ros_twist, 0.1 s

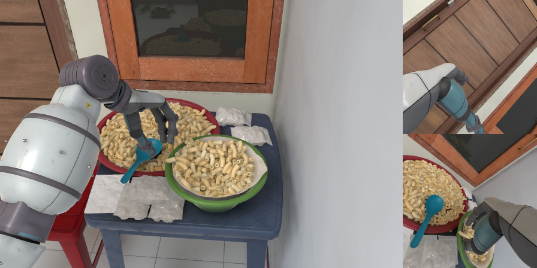R 495 -629 818, -14 -28 -95, 88 -47 1, 35, tips 22 29 153, 33 84 154, 9 84 154. L 637 102 896, 51 -86 -2, -83 -48 -28, 119, tips 21 14 152, 30 -130 154, 6 -130 154. Camera -153 -801 1351, 79 8 -61, 9 -100 -2

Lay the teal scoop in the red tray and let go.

right_twist: {linear: {x: 0.000, y: -0.013, z: -0.011}, angular: {x: 0.00, y: 0.02, z: 0.05}}
right_gripper: {position: 0.034}
right_thumb: {thumb_x: -0.005, thumb_y: -0.024, thumb_z: 0.005}
right_index: {index_x: 0.003, index_y: 0.024, index_z: 0.005}
right_middle: {middle_x: 0.000, middle_y: 0.016, middle_z: 0.010}
left_twist: {linear: {x: 0.000, y: -0.001, z: 0.000}, angular: {x: 0.00, y: 0.00, z: 0.00}}
left_gripper: {position: 0.119}
left_thumb: {thumb_x: 0.000, thumb_y: 0.000, thumb_z: 0.000}
left_index: {index_x: 0.000, index_y: 0.000, index_z: 0.000}
left_middle: {middle_x: 0.000, middle_y: 0.000, middle_z: 0.000}
